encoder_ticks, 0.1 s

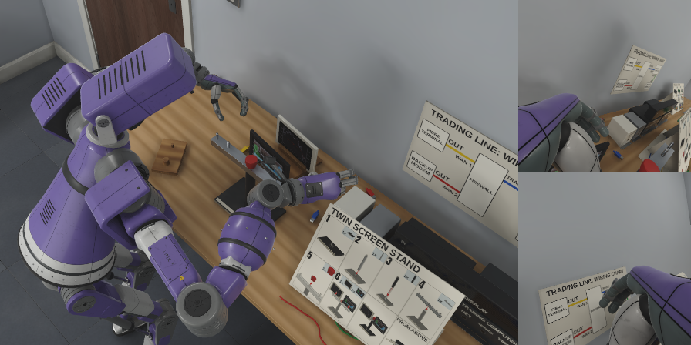R joints 133 96 -97 132 33 -51 111, 510 -362 1217, 75 31 -58, 60 -69 41, 58, tips 15 11 124, 24 83 126, 6 84 125, -10 40 66. L joints 57 50 -26 120 82 -56 52, 468 75 1087, -17 -80 -58, -98 20 0, 56, tips 15 -11 124, 21 -82 126, 4 -82 125, -12 -83 122. Torso joints 457. Base. Camera -170 -1007 2320, 36 53 -77, 84 -54 3
3563,3144,941,3548,2420,1464,3314,58,15,11,124,24,83,126,6,84,125,-10,40,66,2702,2619,1749,3411,2983,1407,2640,56,15,-11,124,21,-82,126,4,-82,125,-12,-83,122,457,0,0,2048

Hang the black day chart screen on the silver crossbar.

3563,3143,941,3549,2420,1462,3315,58,15,11,124,24,83,126,6,84,125,-10,40,66,2700,2621,1750,3411,2984,1408,2639,56,15,-12,124,21,-82,126,4,-82,125,-12,-82,122,457,4,29,1993
